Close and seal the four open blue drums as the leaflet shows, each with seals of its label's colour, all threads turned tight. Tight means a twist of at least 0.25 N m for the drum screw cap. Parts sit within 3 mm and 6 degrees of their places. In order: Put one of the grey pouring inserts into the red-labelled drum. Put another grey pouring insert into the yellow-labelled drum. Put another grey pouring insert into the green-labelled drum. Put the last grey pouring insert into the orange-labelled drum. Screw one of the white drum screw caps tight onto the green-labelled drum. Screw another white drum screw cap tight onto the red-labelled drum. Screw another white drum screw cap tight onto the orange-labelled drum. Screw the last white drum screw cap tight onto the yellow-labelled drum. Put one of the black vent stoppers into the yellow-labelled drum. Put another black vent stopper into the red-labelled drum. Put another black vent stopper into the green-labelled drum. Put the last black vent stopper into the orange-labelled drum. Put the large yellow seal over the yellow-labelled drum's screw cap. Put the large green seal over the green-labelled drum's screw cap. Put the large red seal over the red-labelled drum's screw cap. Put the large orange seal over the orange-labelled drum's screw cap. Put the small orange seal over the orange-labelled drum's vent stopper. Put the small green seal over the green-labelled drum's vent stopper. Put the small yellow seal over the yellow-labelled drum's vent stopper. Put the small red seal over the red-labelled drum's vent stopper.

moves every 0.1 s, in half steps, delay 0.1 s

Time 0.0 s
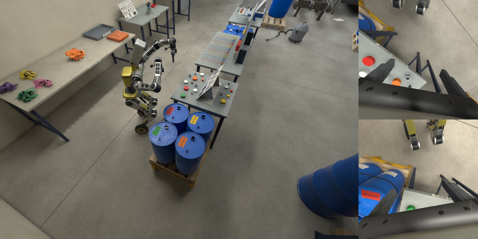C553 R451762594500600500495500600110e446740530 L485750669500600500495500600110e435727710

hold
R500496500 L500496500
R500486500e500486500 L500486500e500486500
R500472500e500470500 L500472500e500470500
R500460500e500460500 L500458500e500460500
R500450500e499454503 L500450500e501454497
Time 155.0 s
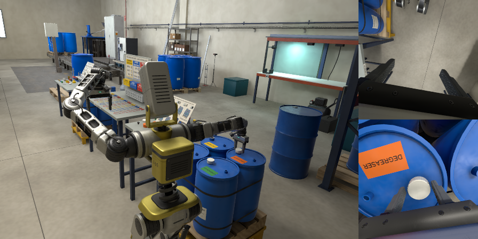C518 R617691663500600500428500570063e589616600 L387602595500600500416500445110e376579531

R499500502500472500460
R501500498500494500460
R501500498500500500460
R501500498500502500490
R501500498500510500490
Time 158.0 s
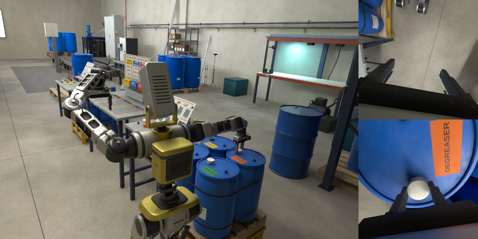C518 R617691664500600500410500456049e588615601 L387602595500600500416500445110e376579531

R501502498500612500500
R501500498500570500500
hold
R501500498500504500500
hold
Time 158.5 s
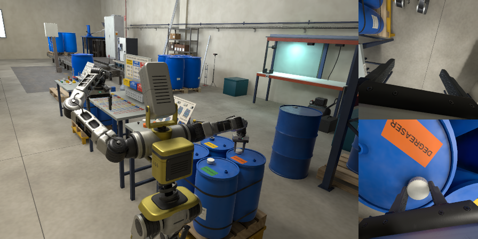C518 R617691664500600500400500509049e588615601 L387602595500600500416500445110e376580531

hold
R501500498500498500515
R501500498500498500513
hold
hold
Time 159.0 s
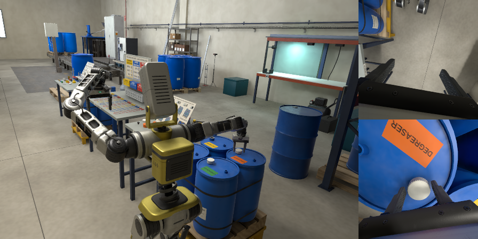C518 R617691663500600500400500508062e589615601 L387602595500600500416500445110e376579531

R500500500500492500500
R500500500500452500500
R500500500500408500500
R499500502500386500500
R499500502500382500500
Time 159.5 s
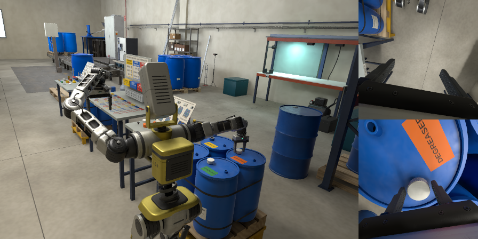C518 R617691664500600500411500454062e589615601 L387602595500600500416500445110e376579531

R500500500500382500500
R500500500500382500500
R500500500500382500500
R500500500500382500500
R500500500500382500500
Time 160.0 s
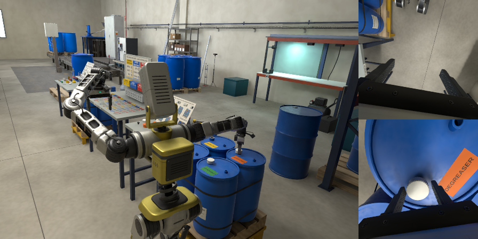C518 R617691664500600500501500400062e589615601 L387602595500600500416500445110e376579531

R500500500500390500500
R500500500500432500500
R500500500500476500460
R500500500500496500460
R500500500500500500460
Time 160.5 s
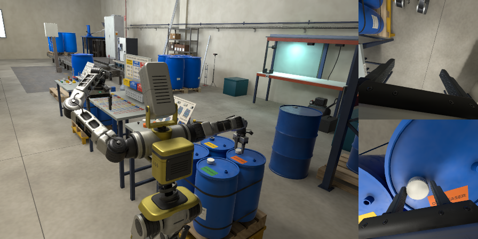C518 R617691664500600500551500414049e589615601 L387602595500600500416500445110e376579531

R503500499500500500490
R503500499500508500490
R503500499500548500490
R503502499500590500500
R503502499500610500500
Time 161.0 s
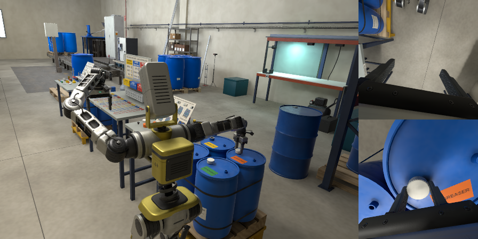C518 R617692664500600500520500402049e588615601 L387602595500600500416500445110e376579531

R503502499500614500500
R502502496500616500500
R502502496500614500500
R502502496500602500500
R502502496500588500500
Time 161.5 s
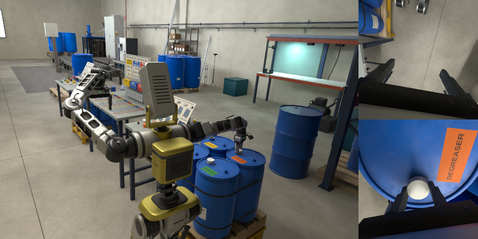C518 R617692664500600500429500430049e588615601 L387602595500600500416500445110e376580531

R501502498500574500500
R501502498498564499500
R500500500498542499500
R500500500500520500500
hold
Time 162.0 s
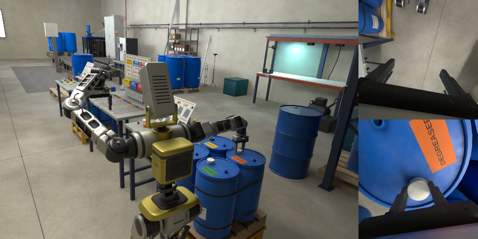C518 R617692663500600500406500465049e588615601 L387602595500600500416500445110e376580531

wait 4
R499500502
hold
hold
R499500502500524500500
R499500502500542500500
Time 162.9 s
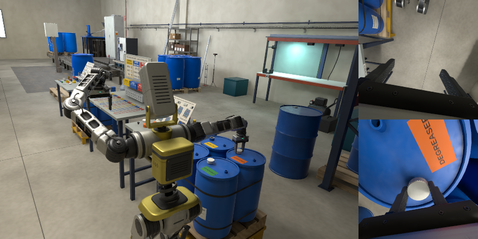C518 R617692664500600500404500471049e588615602 L387602595500600500416500445110e376579531

R500500500500534500500
hold
hold
R500500500500506500521
hold
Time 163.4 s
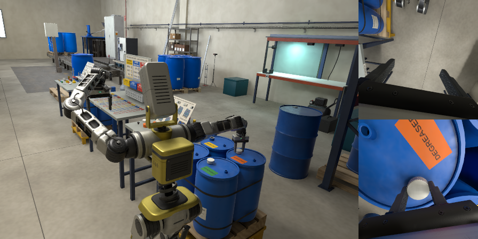C518 R617692664500600500401500483049e588615602 L387602595500600500416500445110e376579531

R501502498500506500500
hold
R500496500
R499468502500496500500
R495442502500488500500
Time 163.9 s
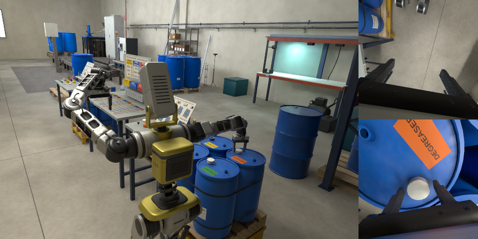C518 R617689664500600500401500485070e589614601 L387602595500600500416500445110e376580531

R476434503500464500500
R449444506500440500500
R427466508500428500500
R413488509500424500500
R408500509497424501500
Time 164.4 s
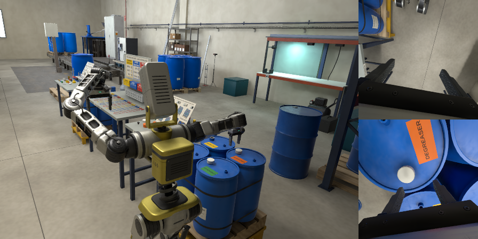C518 R603678666501600500422501437070e591607596 L387602595500600500416500445110e376579531

R406502510497426501500
R406502510499426502500
R407500508502426501500
R408500509500426500500
R407500511500426500500
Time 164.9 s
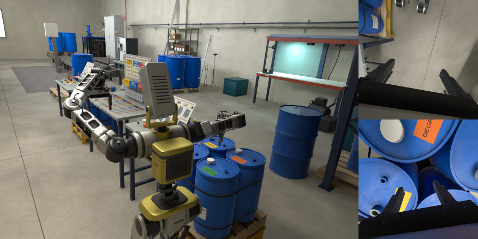C518 R578678668501600500481500402070e590609598 L387602595500600500416500445110e376579531

R406502510499426502500
R408500509499426502500
R416500508500432500500
R425500507500442500500
R455500503500464500500
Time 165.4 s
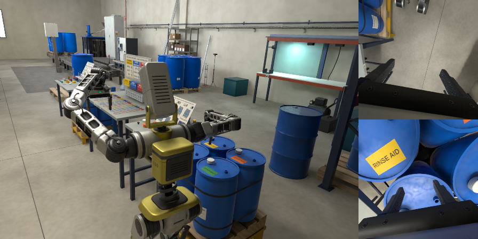C518 R554678671501600500544500410070e585617606 L387602595500600500416500445110e376579531

R486500501
hold
hold
hold
B504500501
B511500502
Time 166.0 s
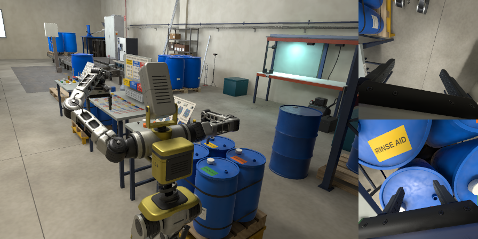C518 R552678671501600500549500413070e585617607 L387602595500600500416500445110e376579531

B518500503
B525500504
B533500505
B540500506
B545500508
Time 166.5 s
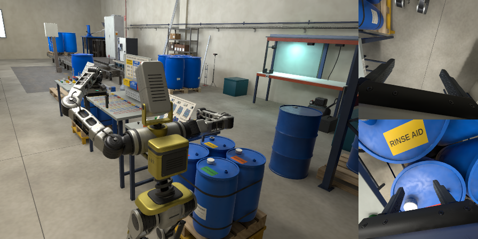C518 R542678685501600500551500414070e575617621 L377602606500600500417500444110e367579542

B550501509
B556501509
B561501510
B564500511
B567500511
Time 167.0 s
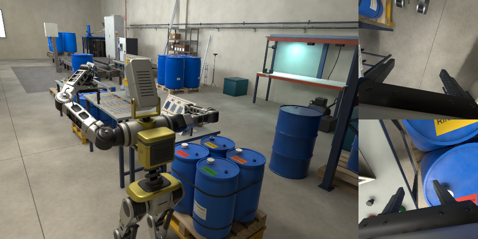C518 R521678709501600500553500415070e558617643 L359602625500600500419500441110e354579559

B570501511
B572501512
B572501512
B572501512
B572501512
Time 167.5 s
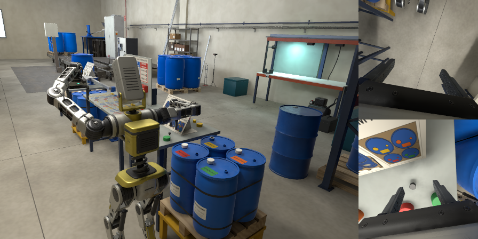C518 R488678745501600500557500418070e526617684 L330602653500600500422500437110e326580589

B571501512
B568500511
B565500511
B561501510
B557501509
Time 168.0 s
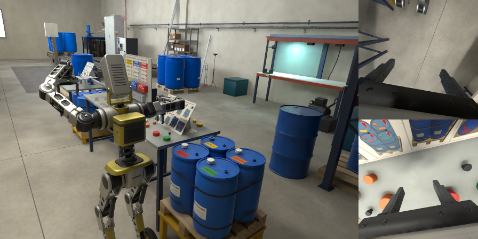C518 R458678775501600500561500421070e498617716 L304602677500600500425500434110e303579612

B552500508
B546500508
B540500507
B533500506
B527500504
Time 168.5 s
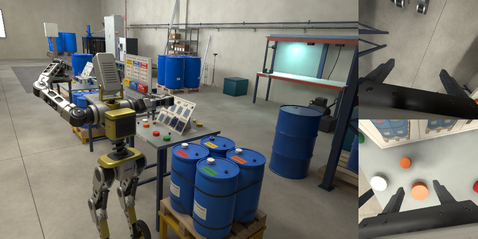C518 R439678793501600500563500422070e482617733 L288602690500600500427500432110e289580625

B520500503
B512500502
hold
hold
hold
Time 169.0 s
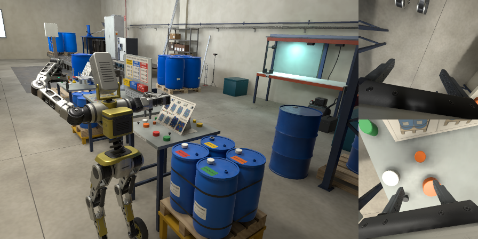C518 R433678798501600500563500423070e475617740 L282602695500600500427500432110e283580630

hold
hold
R492500518500486500500
R483500539500470500500
R477502547500464500500
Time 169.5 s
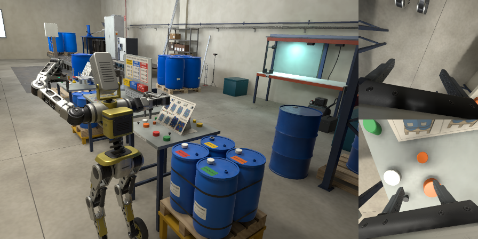C518 R431678802501600500571500430070e472621743 L282602694500600500427500432110e283579630

R477500547500464500500
R478498545500464500500
R479500546500464500500
R479502546500466500500
R480502541502468501500
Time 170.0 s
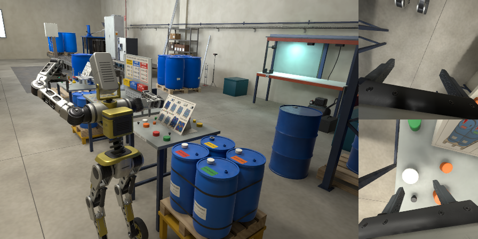C518 R425678815500600499590500457070e458627751 L282602695500600500427500432110e283579630

R487500525502478501500
hold
hold
hold
hold
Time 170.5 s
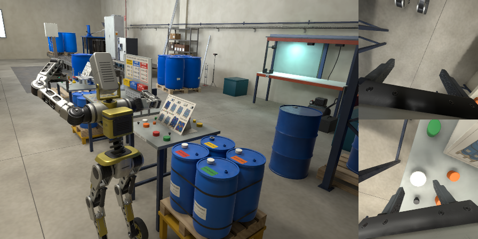C518 R423678818500600500594500466070e454628753 L282602695500600500427500432110e283579630

hold
hold
hold
R501500498
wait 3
R499516502498492499500
R499530502498482499500
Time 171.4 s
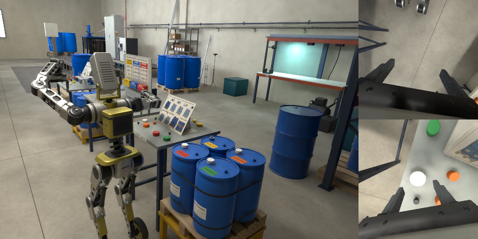C518 R424678817500600500594500466070e455628752 L282602695500600500427500432110e283579630

R499538502500476500500
R501538503502478501500
R500544500500486500500
R500550500
R498540499
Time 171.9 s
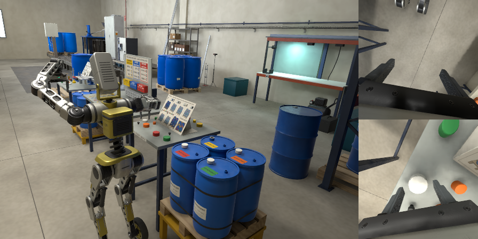C518 R423690818500600499598500483070e453632752 L282602695500600500427500432110e283579630

R500524500
R500510500
hold
hold
R500500500
R500500500500500500466
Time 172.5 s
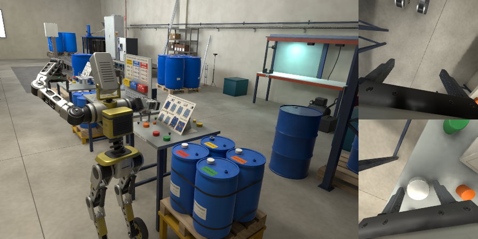C518 R423694818500600500598500483070e452633752 L282602695500600500427500432110e283579630

hold
hold
hold
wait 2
R500466500
R501434498500494500500
